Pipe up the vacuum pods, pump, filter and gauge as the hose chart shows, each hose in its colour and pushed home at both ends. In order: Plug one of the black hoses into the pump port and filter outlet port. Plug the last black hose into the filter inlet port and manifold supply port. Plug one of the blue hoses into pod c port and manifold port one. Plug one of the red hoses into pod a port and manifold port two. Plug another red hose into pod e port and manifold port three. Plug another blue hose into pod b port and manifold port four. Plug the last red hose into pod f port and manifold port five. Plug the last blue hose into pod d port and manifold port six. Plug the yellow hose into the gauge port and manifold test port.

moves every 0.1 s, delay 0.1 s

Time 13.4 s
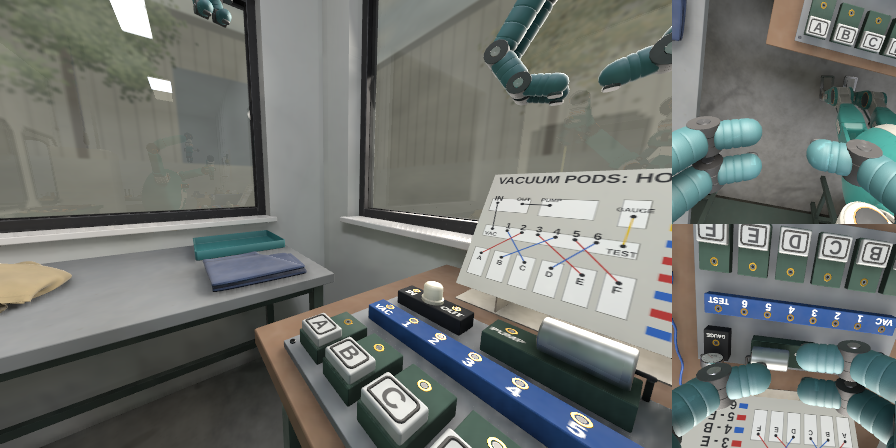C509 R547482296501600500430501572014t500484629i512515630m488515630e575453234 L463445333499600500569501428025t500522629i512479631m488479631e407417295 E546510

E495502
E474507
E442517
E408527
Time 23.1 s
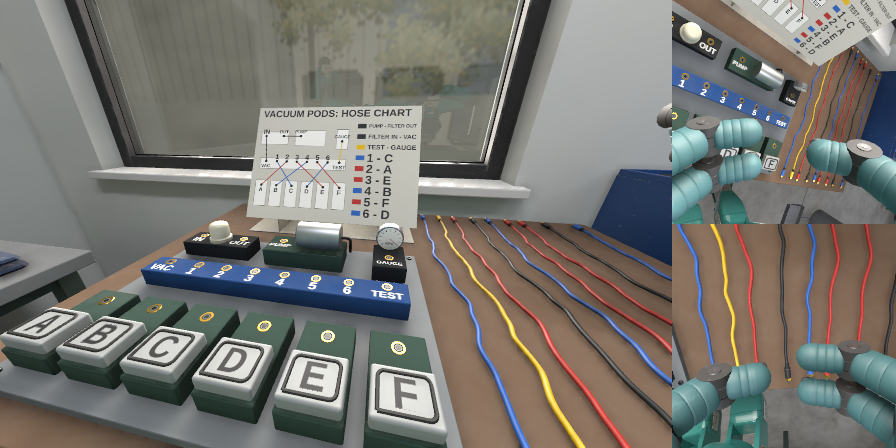C523 R579507294500600500598500479014t500484629i512515630m488515630e631458242 L445456318549581531582445515025t500522629i512479631m488479631e376452254 E500523

L533533500489509517500e532492531
L529529498490508517500e533491528
L524523496493507516500e531490523
L520519496494507516500e529490518
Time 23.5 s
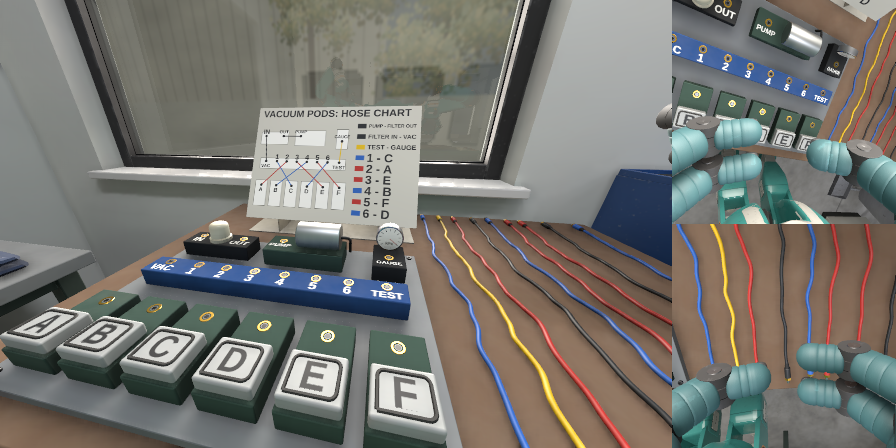C523 R579508294500600500598500479014t500484629i512515630m488515630e631458242 L459470318530595510594469510025t500522629i512479631m488479631e390449269 E500523

L516516496495506515500e527490515
L513513496497504513500e523491511
L510510497498503510500e518494508
L507506497499503508500e515494506
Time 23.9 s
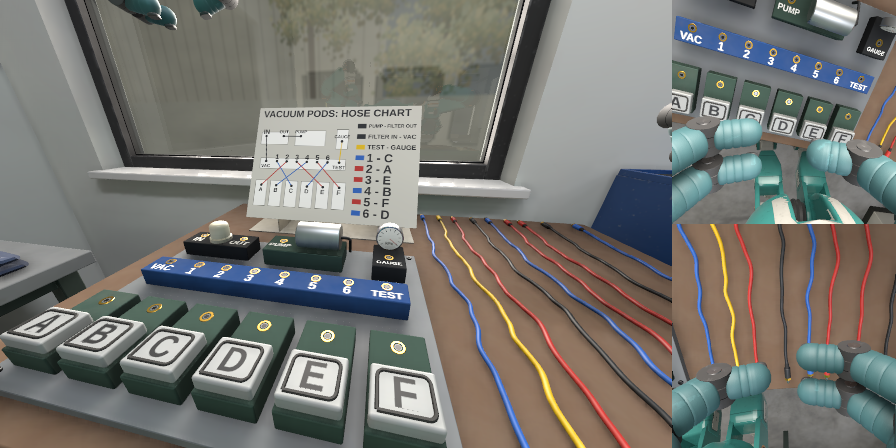C523 R579508294500600500598500479014t500484629i512515630m488515630e631458242 L466478316509600502600491503025t500522629i512479631m488479631e402445275 E500523

L504504498499502506500e510496504
L502502499
hold
L500500500500500500500
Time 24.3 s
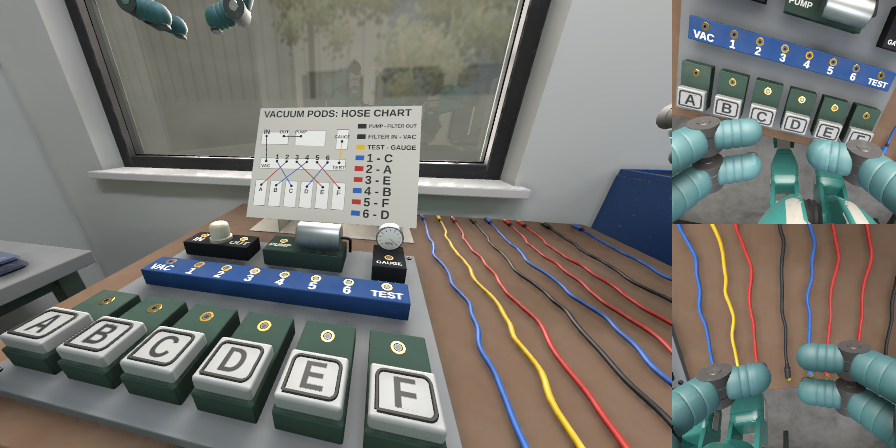C523 R579508294500600500598500479014t500484629i512515630m488515630e631458242 L468480315500600500600500501025t500522629i512479631m488479631e406443277 E500523

hold
hold
R497517497500498501500
R494534494500496501500
R495541493
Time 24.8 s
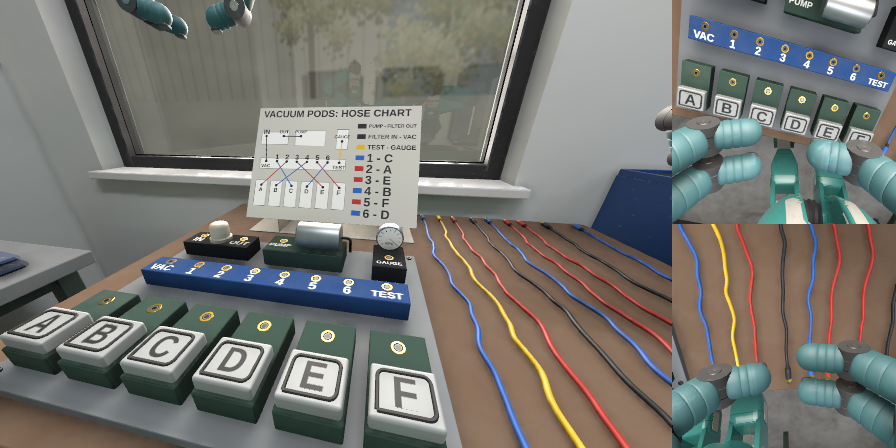C523 R578510294500600500598500480014t500484629i512515630m488515630e632459242 L468480315500600500600500501025t500522629i512479631m488479631e407443277 E500523

R498540494
R501540495500501500500
R503540495500502500500
R503538497500502500500
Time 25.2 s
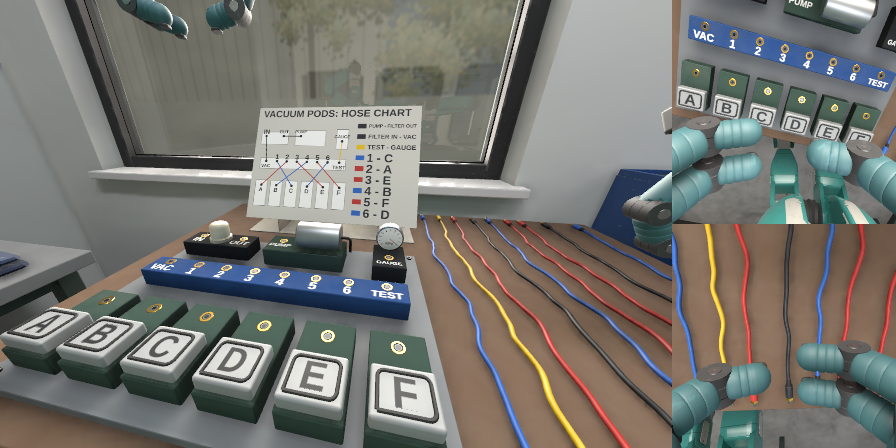C523 R577528291500600500598500482014t500484629i512515630m488515630e632465242 L468480315500600500600500501025t500522629i512479631m488479631e407443277 E500523

R502536498500502500500
R501534499
R500531499
R500519500
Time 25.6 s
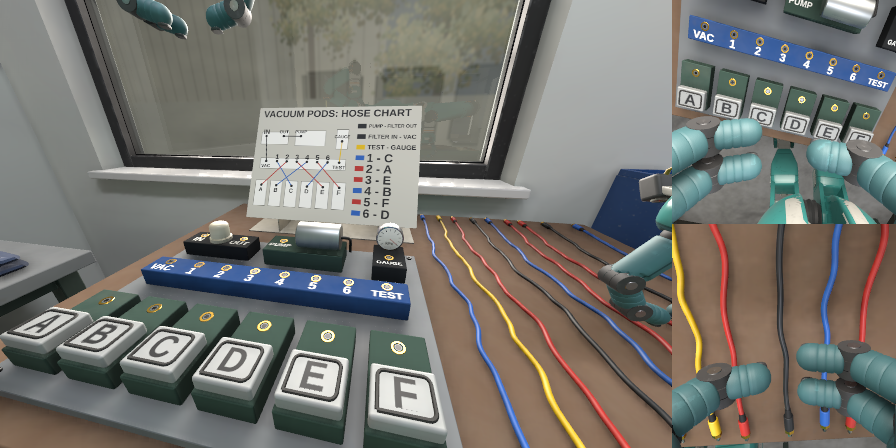C523 R578544290499600499598500480014t500484629i512515630m488515630e633472242 L468480315500600500600500501025t500522629i512479631m488479631e407443277 E500523

R500506500
hold
hold
R499512500
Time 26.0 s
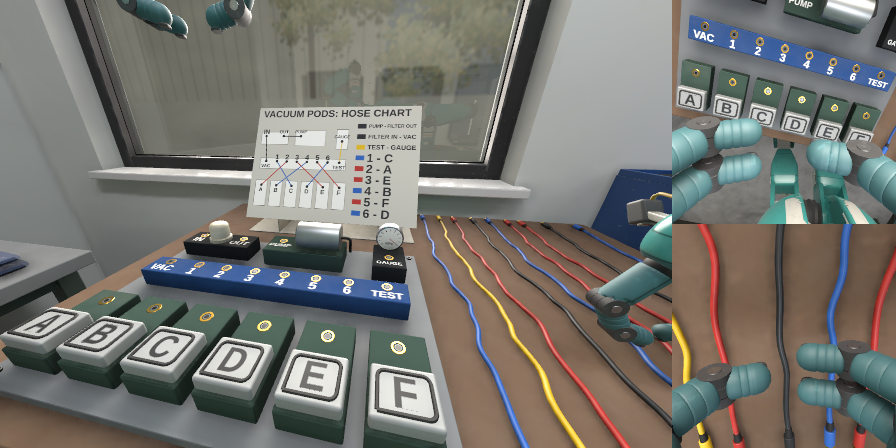C523 R578548291499600500598500480014t500484629i512515630m488515630e632474242 L468480315500600500600500501025t500522629i512479631m488479631e407443277 E500523

R498524500501501499500
R498526500
R499522500e498508503
R500518500
